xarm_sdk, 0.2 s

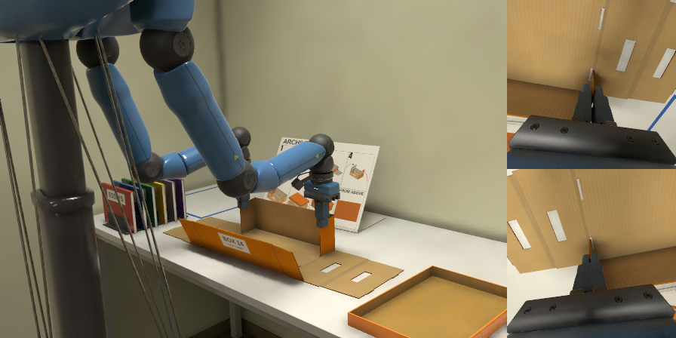R 563 -141 105, 1 1 -100, -17 99 0, 2. L 502 181 103, 1 0 -100, -19 98 0, 9. Base. Camera -442 -1287 617, 55 81 -22, 82 -57 -5
right.set_servo_cartesian([563.2, -141.3, 105.4, 179.7, 0.4, -170.4])
right.set_gripper_position(16)
left.set_servo_cartesian([501.7, 181.1, 102.9, -179.8, 0.4, -168.8])
left.set_gripper_position(79)
base.move(0.0, 0.0, 0.0)

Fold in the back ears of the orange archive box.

right.set_servo_cartesian([563.9, -142.5, 102.2, 180.1, 0.1, -169.8])
right.set_gripper_position(342)
left.set_servo_cartesian([502.6, 182.4, 101.9, -180.0, 0.0, -169.9])
left.set_gripper_position(342)
base.move(0.1, 0.1, 0.0)
